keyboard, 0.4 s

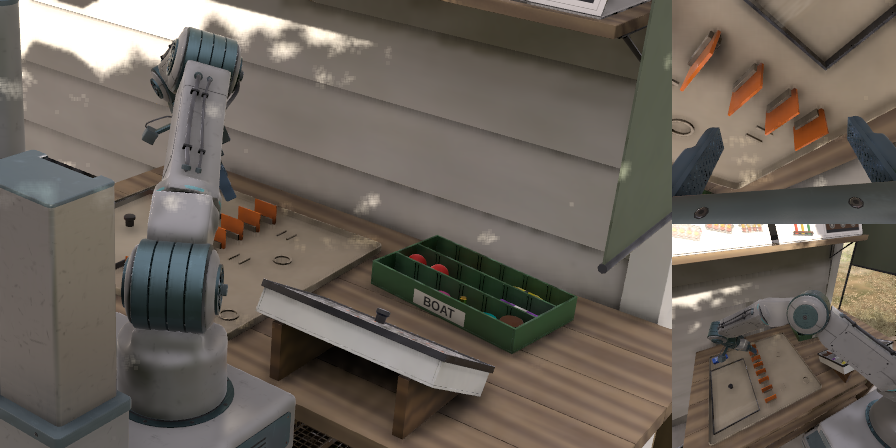R -153 797 1926, 42 90 9, -23 1 97, 98. Base. Camera 895, 3 41 91, 100 -7 0

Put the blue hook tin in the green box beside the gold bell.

> a51 f9 w77 i4 q25 l6
